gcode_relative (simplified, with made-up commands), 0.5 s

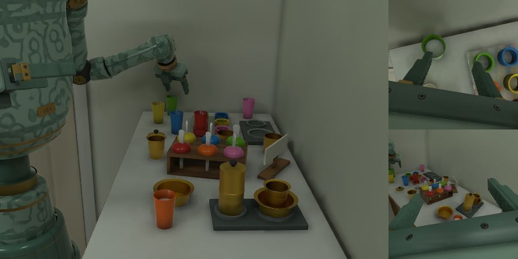R 351 -190 1169, 43 90 -7, 86 -38 35, 110. L 207 606 940, 2 55 -83, 100 -6 -1, 68. Base. Camera 825 -706 1326, -36 86 -35, 92 39 2

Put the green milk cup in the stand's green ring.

T2 G91 G1 X-31.7 Y24.9 Z-8.3
